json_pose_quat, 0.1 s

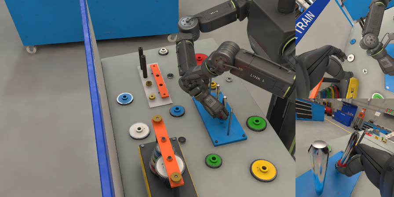R 342 161 71, -42 -3 -91, -32 94 11, 21, tips 17 23 103, 20 57 105, 5 56 102, -9 36 47, -18 35 43. L 479 218 305, 0 0 -100, -70 71 0, 42, tips 13 -12 105, 20 -66 105, 5 -66 105, -8 -34 56, -18 -33 50. Base. Camera 756 980 1047, -10 -71 -70, -97 21 -8
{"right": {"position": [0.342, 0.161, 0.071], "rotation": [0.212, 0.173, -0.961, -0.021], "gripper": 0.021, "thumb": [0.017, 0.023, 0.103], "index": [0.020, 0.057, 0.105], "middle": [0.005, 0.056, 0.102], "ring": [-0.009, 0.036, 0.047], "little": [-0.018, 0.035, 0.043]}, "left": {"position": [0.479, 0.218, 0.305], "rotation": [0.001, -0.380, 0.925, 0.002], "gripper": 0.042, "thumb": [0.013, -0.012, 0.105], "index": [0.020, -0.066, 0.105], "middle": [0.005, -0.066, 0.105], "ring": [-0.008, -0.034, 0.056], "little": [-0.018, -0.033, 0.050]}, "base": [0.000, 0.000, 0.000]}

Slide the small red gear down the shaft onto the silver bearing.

{"right": {"position": [0.338, 0.157, 0.036], "rotation": [0.216, 0.174, -0.961, -0.015], "gripper": 0.006, "thumb": [0.015, 0.042, 0.097], "index": [0.018, 0.044, 0.101], "middle": [0.005, 0.046, 0.101], "ring": [-0.009, 0.036, 0.046]}, "left": {"position": [0.480, 0.218, 0.305], "thumb": [0.012, -0.012, 0.104], "ring": [-0.008, -0.034, 0.055], "little": [-0.018, -0.033, 0.051]}}
